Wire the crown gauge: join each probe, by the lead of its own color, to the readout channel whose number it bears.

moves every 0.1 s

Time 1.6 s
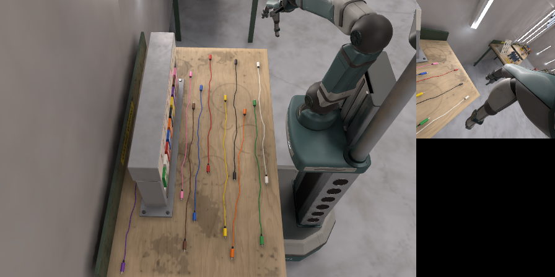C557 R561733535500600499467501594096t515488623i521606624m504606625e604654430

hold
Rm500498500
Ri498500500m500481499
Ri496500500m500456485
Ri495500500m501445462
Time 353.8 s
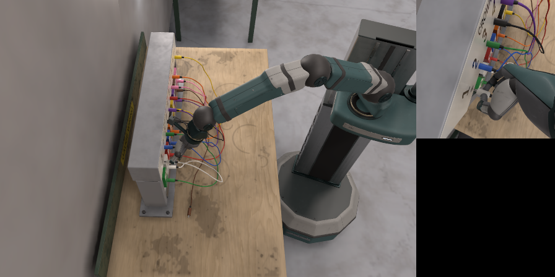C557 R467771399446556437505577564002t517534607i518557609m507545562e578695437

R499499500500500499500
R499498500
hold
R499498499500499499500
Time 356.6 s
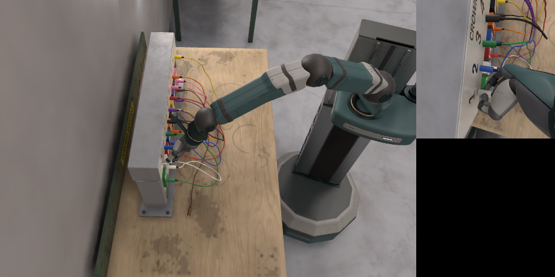C557 R463769399432545442511584553001t516535606i518558610m507545562e578695437

R492498497
R492498498
R492498498
hold
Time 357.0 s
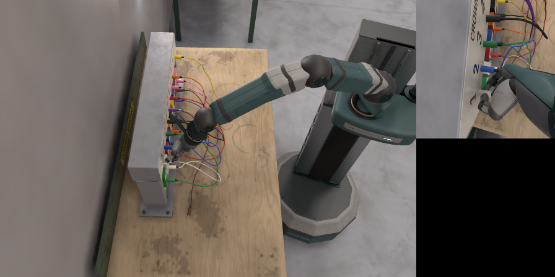C557 R463769399432545442511584553001t516535606i518558610m507545562e578696437

R491497498
hold
hold
hold
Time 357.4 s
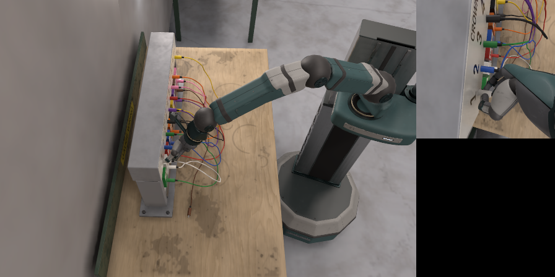C557 R463769400432545442512584553001t515535606i518558610m507545562e578696437

R497499498500499501500
R501500499500500500500
R502500499
hold
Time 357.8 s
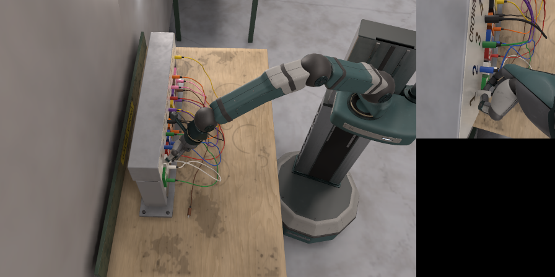C557 R463769400432545443512584552001t515535607i518557610m507545562e578694437

R502500498t506526483i506475479
R501500499500499500500
Rt506525483
Rt504519488i504482485m500500503
R499501500500500500500t503505496i501497494m500499506
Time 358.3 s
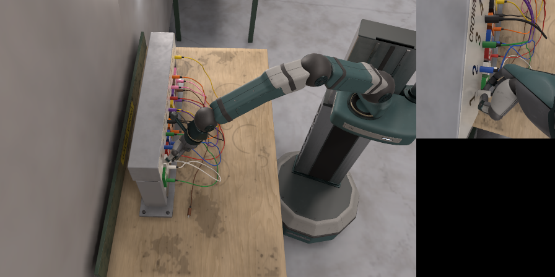C557 R463769400432545443512584552001t515535607i518557610m507545563e578694437

Rt502494499i499508497m500497509
R500500501t502492500i499510498m500499508
Rt501491501i498510499m500500503
R501500499t500496501i499508500m499501503
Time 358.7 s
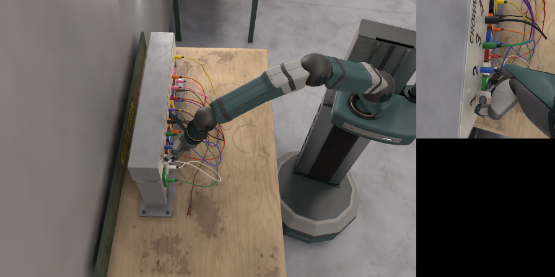C557 R463769400432545443512584552013t517527607i517566607m507543572e578694437

R503499502
R506496505500500500500t500501500
R509492510
R513488512500500501500i500500501
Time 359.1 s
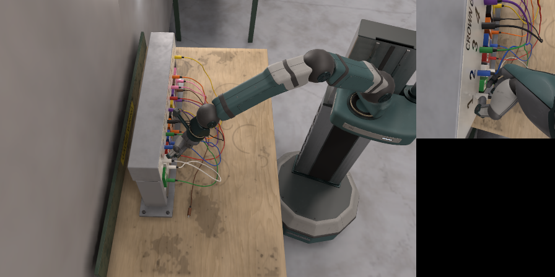C557 R465768402431545443513584552015t517527607i517570607m506543574e580691438

R517484510502495505500i500499501
R520481506504491508500i500498501
R522481501505488509500i500498500
R523483498506488509500i500497500
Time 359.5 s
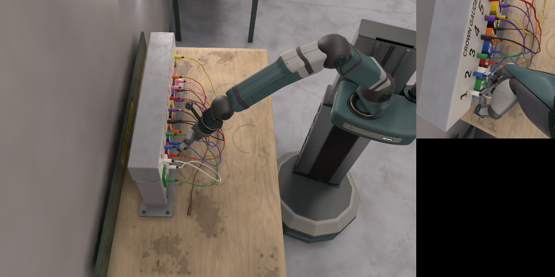C557 R474759405434541437496582557014t517527607i517569608m506543574e588680441

R523487495506488509500
R523490494505489509500
R522494495505490508500
R519497498504492507500
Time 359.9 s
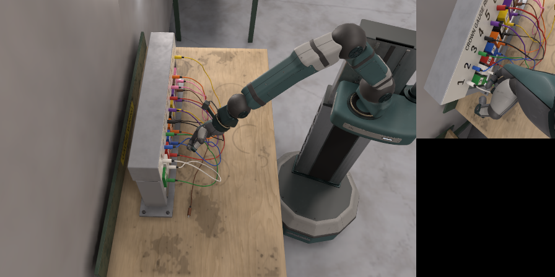C557 R484755403440538430476576561013t517527607i517567608m506543574e597672443

R511500499
hold
hold
hold
hold
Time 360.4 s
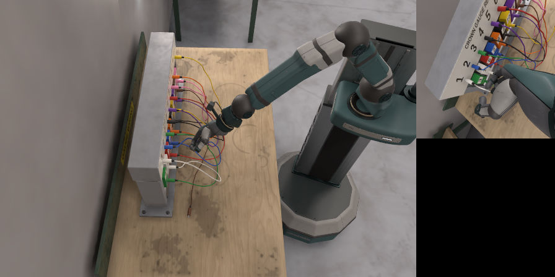C557 R485756403440537429474574561013t517527607i517567608m506543574e599670443

B500500505
B500500513
B500500524
B500500534
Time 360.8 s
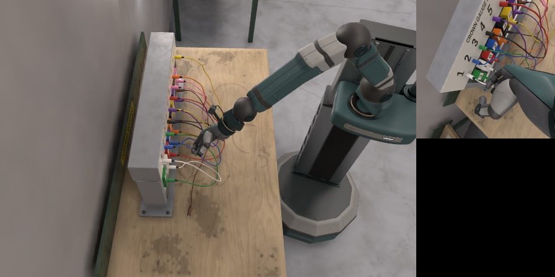C557 R488756397443537427472575560013t517527607i517567608m506543574e600670441

R501499499 B500500544
B500500551
B500500559
R500500500 B500500566
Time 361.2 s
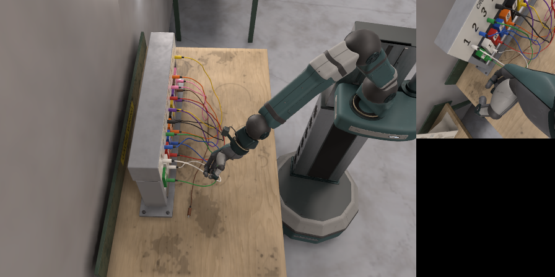C557 R501755373454537419463575555013t517527607i517567608m506543574e605670434

B500500572
B500500576
R501500500 B500500579
R501500500500499500500 B499500582
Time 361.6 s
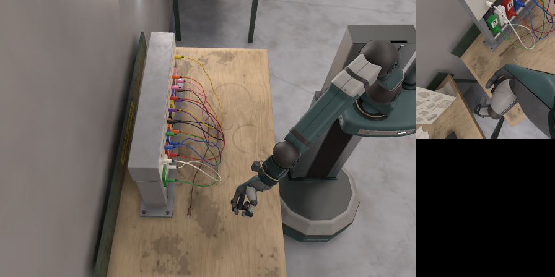C557 R527755342473537411452575546013t517527607i517567608m506543574e615670424

B499500583
B500500583
R500500500500500500500 B500500581
B500500578
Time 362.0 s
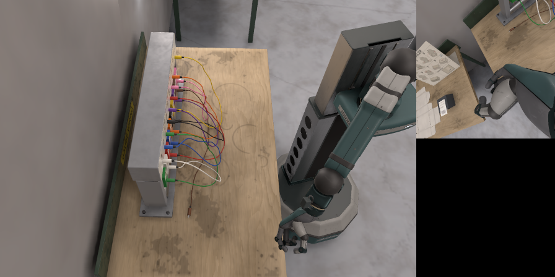C557 R562755315496537407442574533013t517527607i517567608m506543574e628670416

B500500575
B500500570
B499500564
B499500557
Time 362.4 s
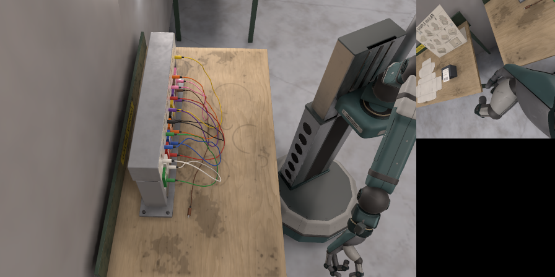C557 R597756299515537409436574520013t517527607i517567608m506543574e640670412

B500500550
R500500500 B500500541
B500500531
R499500500 B500500521
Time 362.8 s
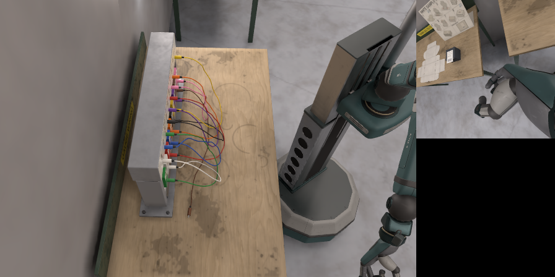C557 R619756293527537411434574512013t517527607i517567608m506543574e648670411

B500500511
R499500500 B498500500
B494500487
B488501473
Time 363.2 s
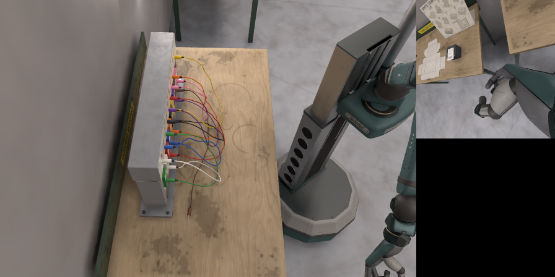C557 R620756294527538411434574511013t517527607i517567608m506543574e648670411

R498499501 B481501460
B476501449
R499499501 B471502440
R500500501500500500500 B468502432
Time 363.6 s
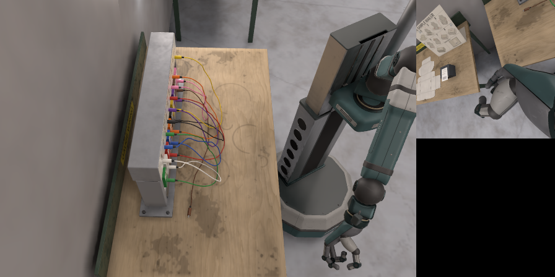C557 R593755306516538409436574519013t517527607i517567608m506543574e633670421

R499500501 B465502428
B465503425
B465503424
B466502429
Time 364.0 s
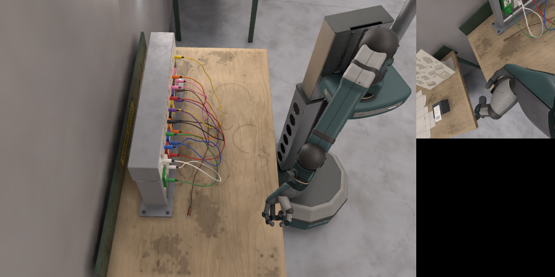C557 R545755341493538408443574535013t517527607i517567608m506543574e615670440

B469502436
B473502442
B478502452
R501500499 B484501466
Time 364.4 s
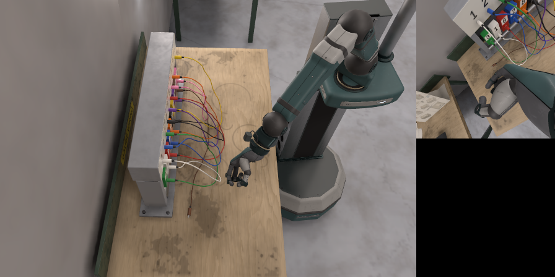C557 R518755372477538410450574544013t517527607i517567608m506543574e604670457

B490501478
R501500499
R500501498
hold
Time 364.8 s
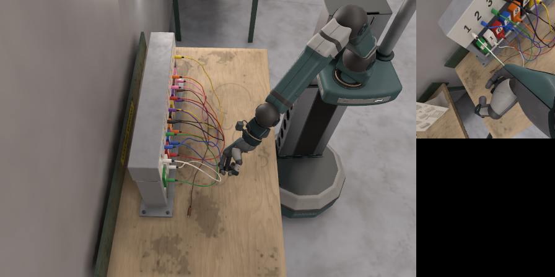C557 R514755379474537411451574546013t517527607i517567608m506543574e602670461

R500500500
hold
hold
hold
